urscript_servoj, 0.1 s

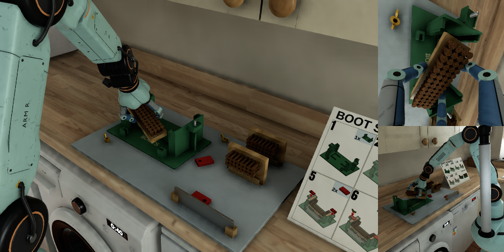R joints -23 12 116 -17 15 56, 495 206 127, 49 18 -85, 84 -35 41, 70, tips 0 -39 148, 38 25 147, -38 25 147. Torso joints 280. Base. Camera -124 -482 658, 65 54 -53, 64 -77 2
servoj([-0.4061, 0.2056, 2.0225, -0.2974, 0.2541, 0.9728])
rq_move(129)
set_thumb([0.000, -0.039, 0.148])
set_index([0.038, 0.025, 0.147])
set_middle([-0.038, 0.025, 0.147])
set_torso([0.280])
set_base([0.000, 0.000, 0.0000])

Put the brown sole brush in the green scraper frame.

servoj([-0.3720, 0.2857, 1.9132, -0.1889, 0.2669, 0.7772])
rq_move(156)
set_thumb([0.000, -0.015, 0.141])
set_index([0.030, 0.007, 0.144])
set_middle([-0.030, 0.007, 0.144])
